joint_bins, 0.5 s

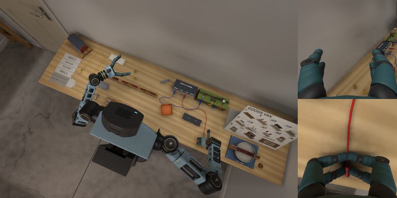R joints 83 115 -125 108 80 -47 69, 211 -535 -7, 5 2 -100, 28 -96 0, 0, tips 19 -5 108, 19 6 109, -19 10 108, -19 -10 108. L joints -25 26 25 140 84 -44 30, 446 223 304, 80 -59 -7, -58 -74 -35, 112, tips 19 66 131, 19 -66 131, -19 -66 131, -19 66 131. Torso joints 791. Base. Camera 52 -125 1294, 23 9 -97, 39 -92 1

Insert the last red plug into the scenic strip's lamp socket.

123 141 147 143 122 113 128 0 128 128 128 128 128 128 128 128 128 128 128 128 128 128 128 128 128 128 128 255 128 128 128 128 128 128 128 128 128 128 128 128 128 128 128 128
